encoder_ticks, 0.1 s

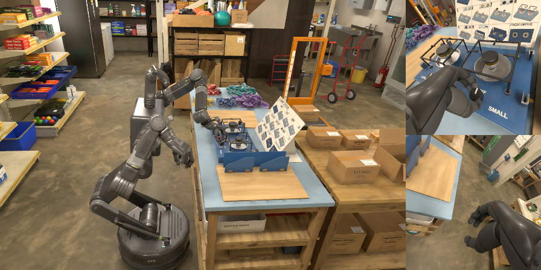R joints 128 109 -58 129 -82 116 -145, 203 -465 242, 0 0 -100, 94 -34 0, 26, tips 15 26 125, 24 67 125, 6 68 125, -10 40 66, -21 39 60. L joints 128 5 -112 112 80 -85 158, 444 -25 92, 24 -24 -94, -69 -72 1, 24, tips 16 -29 124, 24 -67 125, 6 -67 125, -10 -43 56, -22 -41 51. Torso joints 236. Base. Camera 185 -1485 962, 9 87 -49, 100 -8 3
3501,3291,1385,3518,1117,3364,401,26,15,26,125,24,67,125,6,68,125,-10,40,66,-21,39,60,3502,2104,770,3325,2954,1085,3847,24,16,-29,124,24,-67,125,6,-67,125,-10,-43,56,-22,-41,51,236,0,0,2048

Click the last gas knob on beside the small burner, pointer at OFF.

3501,3291,1386,3519,1118,3364,402,26,15,26,124,23,67,125,6,68,125,-10,40,66,-21,39,59,3500,2118,766,3341,2931,1103,3826,9,19,-62,111,21,-50,120,6,-50,118,-10,-42,57,-21,-41,52,236,0,0,2048
